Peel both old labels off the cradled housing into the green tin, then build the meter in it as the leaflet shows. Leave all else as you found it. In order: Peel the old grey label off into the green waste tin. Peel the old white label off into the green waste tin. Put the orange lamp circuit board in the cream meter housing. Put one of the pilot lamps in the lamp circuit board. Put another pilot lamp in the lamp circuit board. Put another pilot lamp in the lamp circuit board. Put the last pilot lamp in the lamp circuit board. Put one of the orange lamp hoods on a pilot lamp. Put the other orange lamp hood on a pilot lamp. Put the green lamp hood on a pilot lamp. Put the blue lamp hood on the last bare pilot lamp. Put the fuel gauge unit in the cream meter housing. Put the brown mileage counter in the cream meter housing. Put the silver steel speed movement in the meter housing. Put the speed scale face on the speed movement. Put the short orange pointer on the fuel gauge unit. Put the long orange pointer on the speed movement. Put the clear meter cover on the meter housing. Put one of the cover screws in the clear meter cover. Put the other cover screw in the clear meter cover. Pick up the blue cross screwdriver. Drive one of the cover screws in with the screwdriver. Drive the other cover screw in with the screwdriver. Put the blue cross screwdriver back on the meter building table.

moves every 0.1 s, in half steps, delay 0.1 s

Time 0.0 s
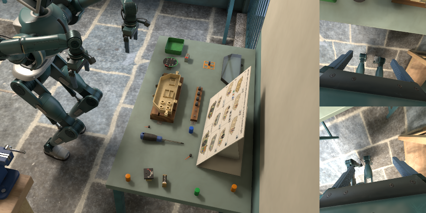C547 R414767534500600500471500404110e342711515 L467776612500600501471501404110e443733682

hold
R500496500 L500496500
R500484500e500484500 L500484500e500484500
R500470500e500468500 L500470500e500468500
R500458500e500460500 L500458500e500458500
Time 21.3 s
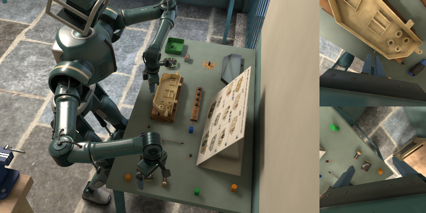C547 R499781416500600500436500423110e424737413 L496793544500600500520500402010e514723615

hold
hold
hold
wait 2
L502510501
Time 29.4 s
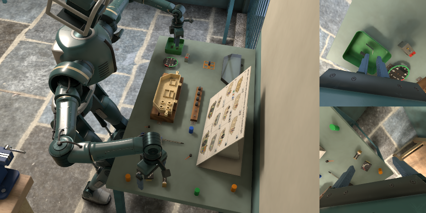C547 R499781416500600500436500423110e424737413 L529801653500600500525500403022e459736677

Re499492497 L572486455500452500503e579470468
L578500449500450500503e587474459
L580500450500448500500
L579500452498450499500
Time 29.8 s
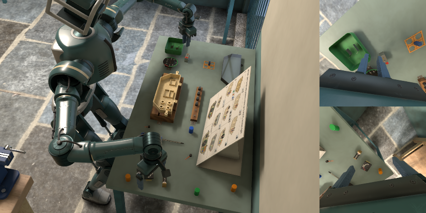C547 R499781416500600500436500423110e424736413 L544796643500600500558500418025e475731671

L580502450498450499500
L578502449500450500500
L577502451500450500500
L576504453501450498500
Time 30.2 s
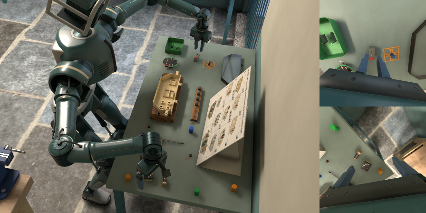C547 R499781416500600500436500423110e424737413 L564796631499600500587501451025e496729654

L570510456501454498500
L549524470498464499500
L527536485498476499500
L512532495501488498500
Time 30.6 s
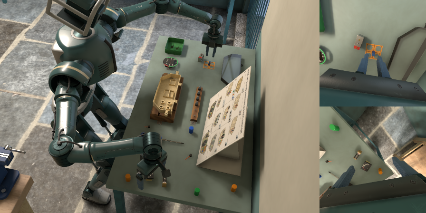C547 R499781416500600500436500423110e424737413 L576799623500600500598500478025e505732642

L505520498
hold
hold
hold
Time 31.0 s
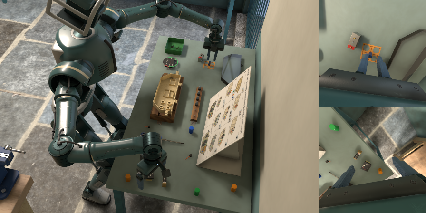C547 R499781416500600500436500423110e424737413 L578804623500600500599500483025e506734640

hold
hold
L490504497500502500495
L483510493499504502500
L489520496
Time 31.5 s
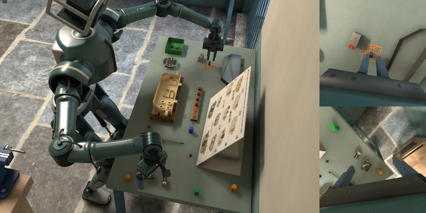C547 R499781416500600500436500423110e424737413 L576805622500600500598500482020e505734641

L496528498e503506499
L500526500e502506496
L500520500e502504496
L501512498
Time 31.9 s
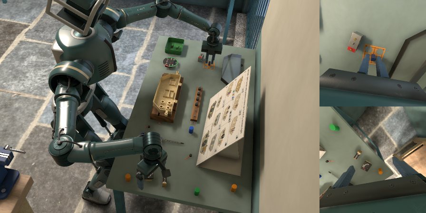C547 R499781416500600500436500423110e424737413 L576810622500600500598500481020e506736641

hold
hold
L499500502500500500495
hold
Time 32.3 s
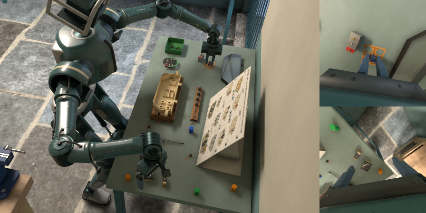C547 R499781416500600500436500423110e424737413 L576811622500600500598500481019e506736640

L500500500500500500495
hold
L500500500500500500497
hold
L500500500500500500497
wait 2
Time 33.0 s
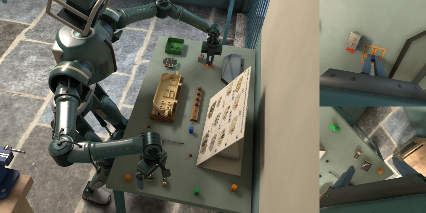C547 R499781416500600500436500423110e424737413 L576811622500600500598500481010e506736640

L500488500
L498472499500502500500
L492448489498512499500
L482428474500522500500
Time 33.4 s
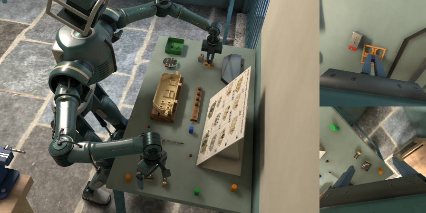C547 R499781416500600500436500423110e424737413 L575806621500600500598500480010e506734641

L471424457501532498500
L462432445500538500500
L452456433500540500500
L447480423500540500500
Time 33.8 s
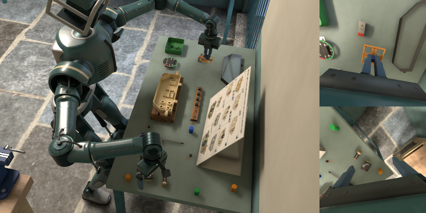C547 R499781416500600500436500423110e424737413 L567790609501600500588499452010e502726646

L444494419499540502500
L443498416499538502500
L443500416500538500500e510488482
L443500416500538500500e513486477
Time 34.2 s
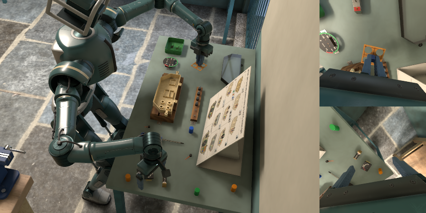C547 R499781416500600500436500423110e424737413 L554790590501600500569500428010e503724644

L442500418499536502500e514492474
L443502416499538502500e517494468
L443500416500538500500
L442500418500538500500
